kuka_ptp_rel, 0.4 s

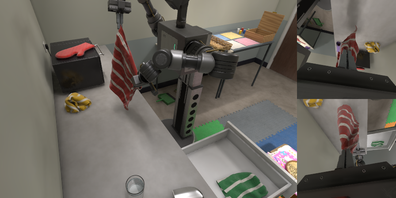R joints 149 -4 -110 66 -54 57 -83, 498 96 1460, 20 40 -89, -98 8 -19, 2. L joints 130 61 -121 108 -50 45 64, 480 288 1209, 0 -67 -75, 100 0 0, 3. Torso joints 807. Camera 766 1016 1739, -33 -70 -63, -90 43 0

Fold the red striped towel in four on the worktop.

R: PTP_REL {A1 -0.04, A2 0.04, A3 0.07, A4 0.12, A5 0.00, A6 -0.11, A7 0.05}
R: GRIP(0.0)
L: PTP_REL {A1 -0.45, A2 -0.56, A3 -0.62, A4 0.58, A5 2.45, A6 -0.69, A7 1.67}
L: GRIP(39.6)
